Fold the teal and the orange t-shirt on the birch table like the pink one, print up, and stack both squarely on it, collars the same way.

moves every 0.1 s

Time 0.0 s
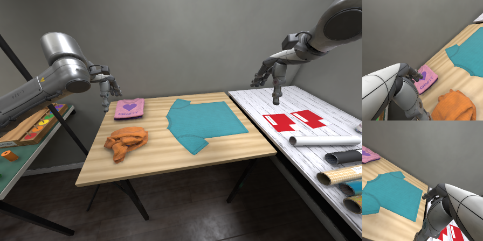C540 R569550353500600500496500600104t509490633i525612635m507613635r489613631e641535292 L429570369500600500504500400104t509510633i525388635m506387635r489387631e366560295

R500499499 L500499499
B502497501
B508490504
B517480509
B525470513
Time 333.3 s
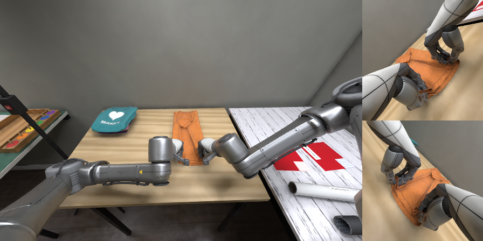C540 R527633344500600500463500593000t518546631i524561633m506564633r489564631e614539321 L496633342500600500471500404001t518455631i524439634m506437633r489437631e404607305

Rt500506498i500497500r500499500 Lt500492498i499505499m500502500r500502500
Rt500507498m500498500r500498500 Lt500492497
Rt500507498 Lt500492497r500502500
Rt500508498i500497500 L499502500t500491497i500506498m500502500
Rt500508497r500499500 Lt500491497
Rt500508497i499496499m500498500r500499500 Lt500491497r500501500
Rt500509497m500497500r500498500 L499502500t500490497i499506498m500502500
Rt500509497 Lt500490496r500501500
Rt500509497i500496499m500497499 Lt500490496
Rt500510497 Lt500490496i499507498m500503499r500501500
R501502500t500510497 L499501500t500490496
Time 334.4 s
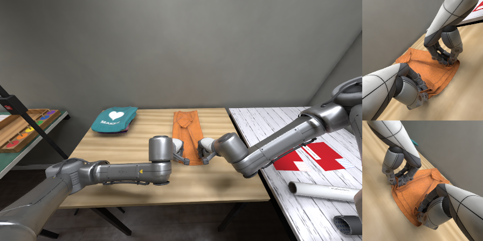C540 R526633344500600500463500593000t518546632i524560634m506562634r489559631e614539322 L496633342500600500471500404000t518455632i525440634m506439634r489441631e404607305

R500494500t500510497i499495499m500497499r500499500 L499493501t500489496
R500486501t500510496 L498485502t500489496e500490508
R500481503t500510496i499493498m500496499r500498500 L498480502t501489496r500501500e500487509
R499479503t501511496 L499478503t500489496e501488509
R499479504t501511496 L499479504t500489496e502488509
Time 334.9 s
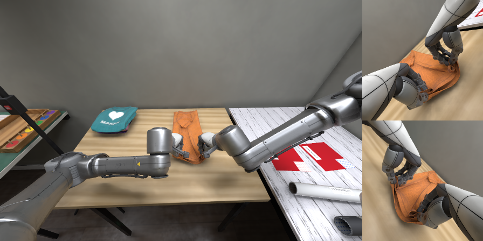C540 R526625345500600500463500593000t518546633i524560635m507560634r489557631e614533320 L495624344500600500471500404000t518455632i525440635m506439634r489443631e404602308

R500479506t501512496 L499480506t500489496
R500479507t501512496m500497499r500499500 L499479507t501489496i499508497
R499479508t501512495i499492497 L499479508t501489496
R499478510t501512495m500496498e497479496 L498478510t501489496m500503499
R499477513t501512495e495478496 L498477512t501489496
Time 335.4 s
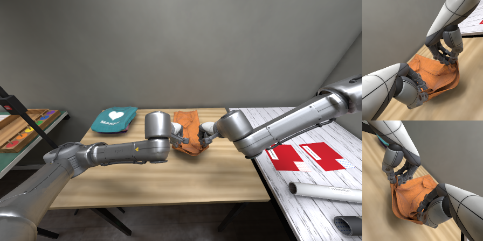C540 R526615349500600500463500593000t518547633i525560635m507560635r489556631e615522317 L495614348500600500471500404000t518455632i525440635m506439634r489443631e405595313

R499476516t501512495e496479495 L498477515t501489496
R499476518t501512495e496481495 L498477519t501489496
R499477521t501512495e493483497 L498477522t501489496
R499479524t501512495e493484498 L498479523t501489496
R499481526t501512495e491486500 L498482526t501489496
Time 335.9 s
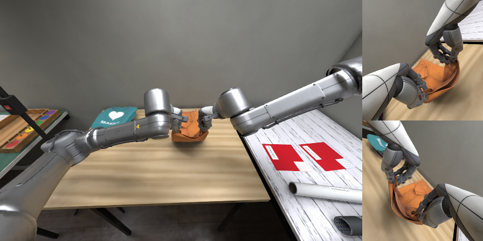C540 R526601362500600500463500593000t518547633i525560635m507560634r489556631e612511314 L494601361500600499471499404000t518455633i525440635m506439634r489443631e406586319

R499484528t501512495e490489502 L498484528t501489496
R498486531t501512495e487491505 L498486531t501489496
R498488533501501500500t501512495e486493506 L498487533t501489496r500501500
R499489535t501512495 L498489535t501489496
R499491536t501512495 L499492536t501489496
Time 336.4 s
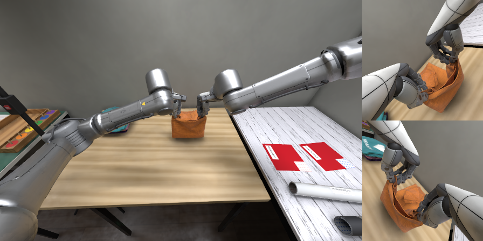C540 R525595381500600500464500593000t518547633i525560635m507560634r489556631e606506316 L493595379500600499471499404000t518455633i525440635m506439634r489444631e409578323

R498495536t501512495 L499495536t501489496
R498499536t501512495e479502514 L499500535t501489495
R498504535500500500500t501512495 L498504535t501489495
R499507534t501512495 L498508535t501489496
R499511533t501512495 L499511533500500500500t501488496
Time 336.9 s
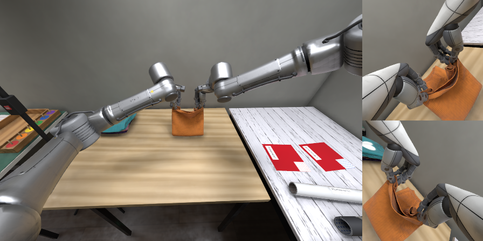C540 R524597401500600499463501593000t518547633i525560635m507560634r489556631e595507322 L492597399500600498471498404000t518455633i525440635m506440634r489444631e415574326

R499513532500500499500t501512495 L499513531t501488496
R499513529t501512495 L499514529t501488496m500503499
R499514526t501512495e477516514 L499514527t501488495i498509497
R500515524500500499500t501512495e477518514 L499515524500500500500t501488495
R499516523t501512495e479522514 L499517523t501488495m500504499
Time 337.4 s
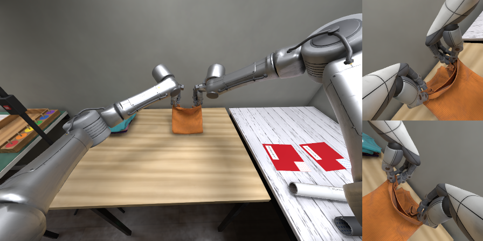C540 R524605416501600497463503593000t518547633i525560635m507560634r489556631e584515329 L491605415500600497471497404000t518455633i525440635m506440634r489444631e424573328

R499518521499501500500t501512495 L500519521500500501500t501488495
R499519518t501512495 L500520518500500501500t501488495
R500519515500500499500t501512495 L500519515500500500500t501487495i498509497r500501500
R500518513500500499500t501512495 L499518512499499500500t501487495
R499516510500500499500t501512495 L499517510t501487496
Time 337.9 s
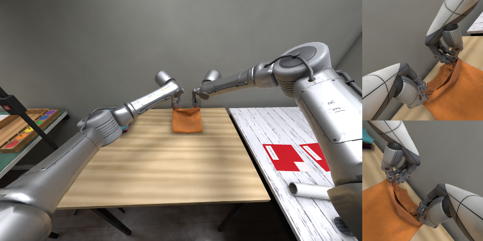C540 R523616426502600495464506593000t518547633i525560635m507560634r489556631e576527334 L491615424499600494472494404000t518455633i525440635m506440635r489445631e433573330

R499516508t501512495 L500517509t501487495
R499517507500500500500t501512495 L499517507500500501500t501487495i499510497m500504499
R500517506t501512495 L500517506t501487495r500501500
R500517505500500499500t501512495 L500517505t501486495i498510496m500504498
R500515504t501512495e485521505 L500515503500500500500t501486495i498510496m500504498
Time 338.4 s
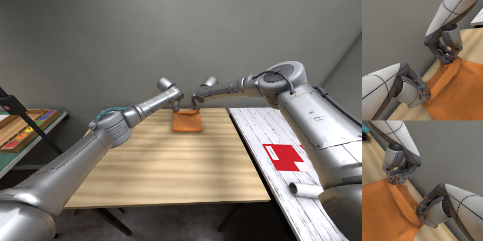C540 R523626430503600494463507593000t518547633i525560635m507560634r489556631e571538337 L491626429498600493472493404000t518455633i525440636m507441635r489445631e441574330

R499509501500500500500t501512495 L498509501t501485494
Rt501512495 Lt501486494
Rt501512495 Lt501486494
Rt501512495 Lt501486494
Rt501512495 Lt501486494
Rt501512495 Lt501486494
Rt501512495 L500499498t501486494
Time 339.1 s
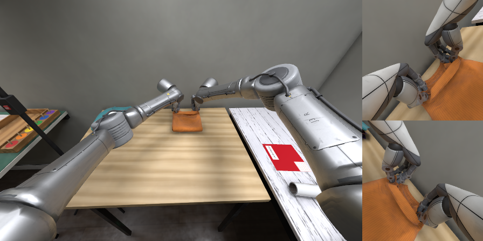C540 R523627431502600494463507593000t518547633i525560635m507560634r489556631e569540337 L491627429498600493472493404000t518455633i526441635m507441635r489446631e443575329

R500498497t501512495 Lt501485494
Rt501512495 Lt501485494
Rt501512495 Lt501485494
Rt501512495 Lt501485494
Rt501512495 Lt501485494
R500499499t500510496i499493498m499496499 Lt501487496i498509497
R500499500502500500500t500503499i499496499m499499500r500503500 L500498499502500499500t500494498i498504498m499501499r500497500
